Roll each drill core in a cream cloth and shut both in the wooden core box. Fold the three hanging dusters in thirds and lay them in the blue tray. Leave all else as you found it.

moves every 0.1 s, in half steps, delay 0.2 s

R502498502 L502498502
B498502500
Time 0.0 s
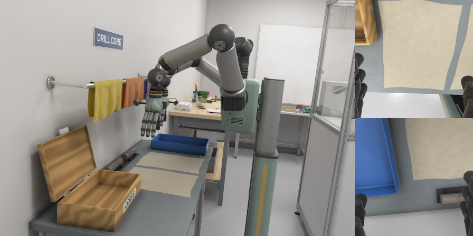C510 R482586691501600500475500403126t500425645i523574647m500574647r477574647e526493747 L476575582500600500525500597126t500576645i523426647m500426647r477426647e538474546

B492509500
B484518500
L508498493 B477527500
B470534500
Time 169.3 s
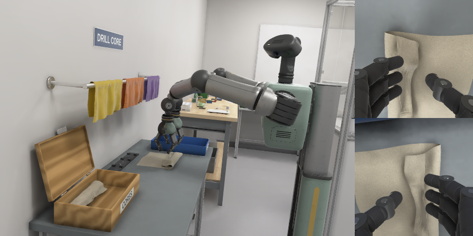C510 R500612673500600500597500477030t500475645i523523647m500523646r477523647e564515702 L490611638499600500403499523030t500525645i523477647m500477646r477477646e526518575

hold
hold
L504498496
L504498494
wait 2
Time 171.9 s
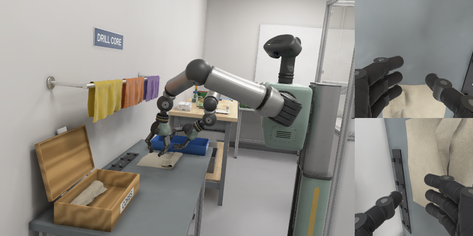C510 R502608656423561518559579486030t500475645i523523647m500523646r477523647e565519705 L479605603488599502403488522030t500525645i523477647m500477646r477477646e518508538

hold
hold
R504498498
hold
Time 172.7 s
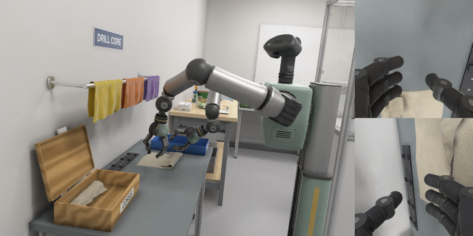C510 R502608654416550519549586488030t500475645i523523647m500523646r477523647e560524699 L478605598487599503403487522030t500525645i523477647m500477646r477477646e518507534

R506498496
L502498500
hold
hold
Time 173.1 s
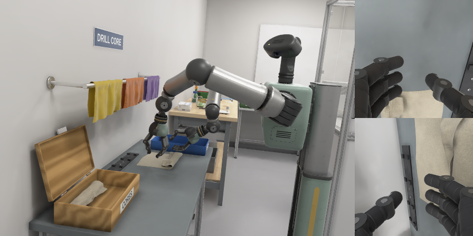C510 R502608654416551519549586488030t500475645i523523647m500523646r477523647e560524699 L478605598487599503403487522030t500525645i523477647m500477646r477477646e518507534

Rt500504501i500499501m500499501r500499501
Rt500519502i500496504m500495503r500496504
Rt500539498i500491507m500496508r500491507
Rt500555488i500489507m500489507r500489507
Rt500550483i500490504m500489505r500490504
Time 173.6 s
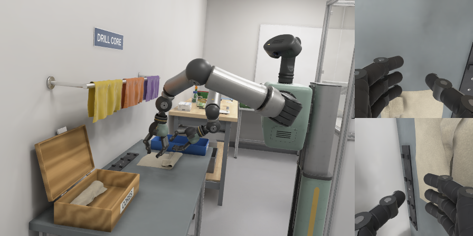C510 R502608654416550519549586488021t500483647i523522650m500522649r477522649e560525699 L478605598487599503403487522030t500525645i523477647m500477646r477477646e518507534

Rt500533485m500491501
Rt500521487i500495500m500488500r500495500
Rt500516488i500496500m500486500r500495500
Rt500514489m500486500r500497500
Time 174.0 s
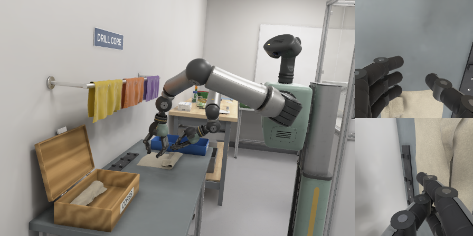C510 R502608654416550519549586488000t500520644i523512655m500530657r477512655e560525699 L478605598487599503403487522030t500525645i523477647m500477646r477477646e518507534

Rt500495500m500483499
Rt500490504i500499500
Rt500490503
Rt500491503
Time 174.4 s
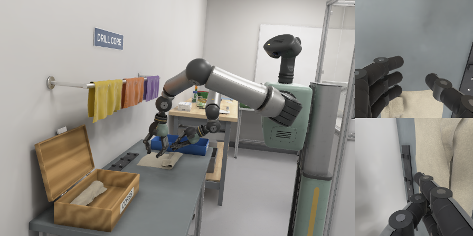C510 R502608654416551519549586488000t500516645i523509655m500529658r477509655e560525699 L478605598487599503403487522030t500525645i523477647m500477646r477477646e518507534

Rt500490503
Rt500490503
Rt500490502m500495499
Rt500490502
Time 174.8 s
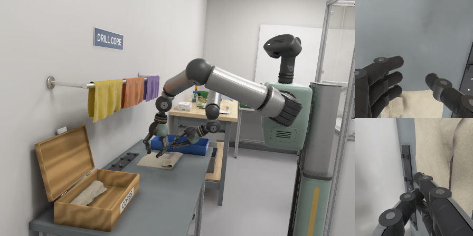C510 R502608654416550519549586488000t500504649i523509656m500519657r477509655e560525699 L478605598487599503403487522030t500525645i523477647m500477646r477477646e518507534

Rt500490502
Rt500490501
Rt500490501
Rt500490500
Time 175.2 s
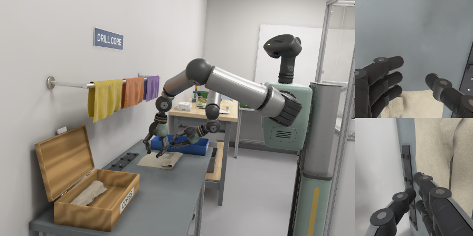C510 R502608654416550519549586488004t500492652i523509656m500515656r477509655e560525699 L478605598487599503403487522030t500525645i523477647m500477646r477477646e518507534

Rt500491500
R504502498t500490500
R504512498502500502500t500490500
R504520496t500490499
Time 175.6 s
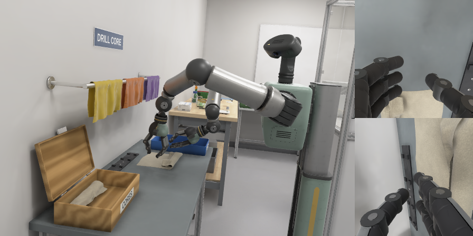C510 R502608654416550519549586488014t500483652i523509656m500515656r477509655e560525699 L478605598487599503403487522030t500525645i523477647m500477646r477477646e518507534

R504524496502500502500t500490499
R504524498502500504500t500490499
R506524498t500491499
R504522496500500502500t500491498
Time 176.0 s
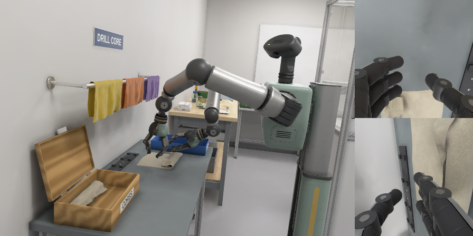C510 R502613654415549520548587490024t500472651i523509656m500515656r477509655e559528698 L478605598487599503403487522030t500525645i523477647m500477646r477477646e518507534

R504520496500500504500t500491498
R504514496t500491498
Rt500491498
Rt500491497
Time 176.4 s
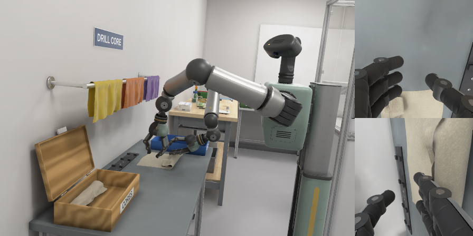C510 R502619654414547520545588490034t500463649i523509656m500515656r477509655e557530697 L478605598487599503403487522030t500525645i523477647m500477646r477477646e518507534

R504498496
Rt500496498
Rt500500499
R504502498t500502499
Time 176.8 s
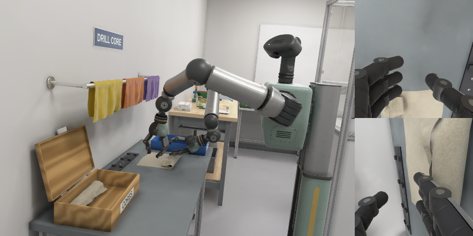C510 R503619654414547520545588490043t500454647i523509656m500515656r477509655e557530696 L478605598487599503403487522030t500525645i523477647m500477646r477477646e518507534

R504504498
R502504496t500502499
R502504496t500503499
R504506498t500503499
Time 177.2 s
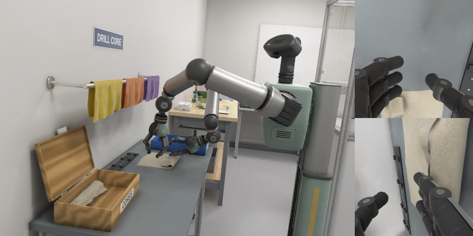C510 R503620654414547520545588490042t500455646i523509656m500515656r477509655e556529695 L478605598487599503403487522030t500525645i523477647m500477646r477477646e518507534

R504506498t500503499 L502500500
Rt500503499
R504504498t500503499
Rt500503498
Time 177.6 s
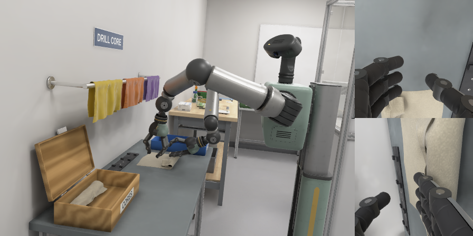C510 R503621654414546520545589490033t500459645i523509656m500510655r477509655e555529694 L478605598487599503403487522030t500525645i523477647m500477646r477477646e518507534

Rt500503498
Rt500503498
Rt500503499
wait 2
R500502498
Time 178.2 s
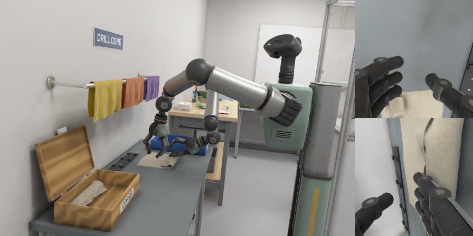C510 R503621654414546520545589490027t500464642i523509655m500508655r477508655e555529693 L478605598487599503403487522030t500525645i523477647m500477646r477477646e518507534

R494504500t500499500
R490504501
R488504501
R488504501502502500500
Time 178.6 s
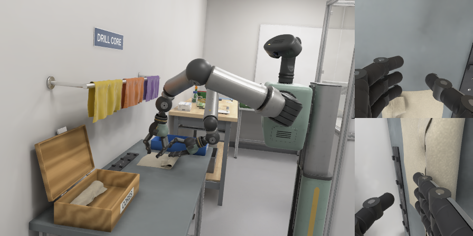C510 R501622654414546520545589490026t500464642i523508655m500508655r477507655e554527692 L478605598487599503403487522030t500525645i523477647m500477646r477477646e518507534

R490506501
R490506501500500502500t500500501
R488504501r500503501
R488504501
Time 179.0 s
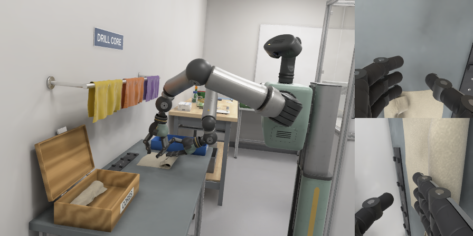C510 R498622655414546521545589490026t500463642i523508655m500507655r477506655e553524689 L478605598487599503403487522030t500525645i523477647m500477646r477477646e518507534

R488504503500500502500t500499500
R490504503t500499500
R490504503
R488504501502500502500
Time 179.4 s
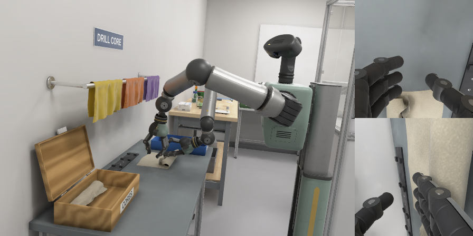C510 R495622656413544520543590490026t500463643i523508655m500507655r477508655e551520684 L478605598487599503403487522030t500525645i523477647m500477646r477477646e518507534

R488504501
R490506503t500501500
R488504503
R488504503500500502500
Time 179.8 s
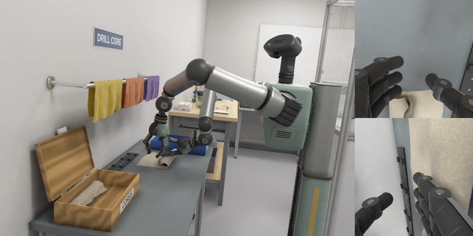C510 R491622656412543521542590491027t500462643i523508655m500507655r477508655e550518681 L478605598487599503403487522030t500525645i523477647m500477646r477477646e518507534

R490504501
R490506501500500502500
R488504503
R488504503500500502500
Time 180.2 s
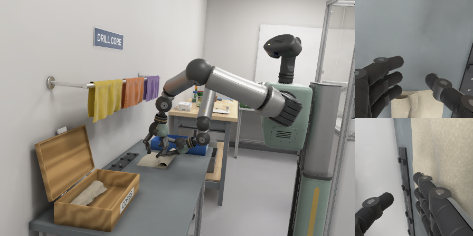C510 R488622657412543521542590490027t500463643i523508655m500508655r477509656e552519685 L478605598487599503403487522030t500525645i523477647m500477646r477477646e518507534

R486504503502500504500
R488504503
R488506503
R490506501
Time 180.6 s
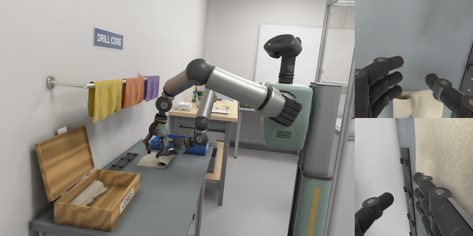C510 R485622658411541521540591491027t500463643i523508655m500508655r477509656e553520687 L478605598487599503403487522030t500525645i523477647m500477646r477477646e518507534

Rt500501499
hold
R502498500500500500500
hold
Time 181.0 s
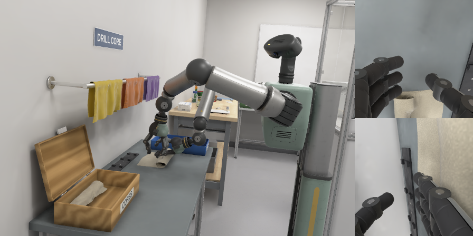C510 R483622658412541521540591491027t500464642i523508655m500509655r477509656e553521687 L478605598487599503403487522030t500525645i523477647m500477646r477477646e518507534

hold
hold
hold
R500502500
R494504502502500506500
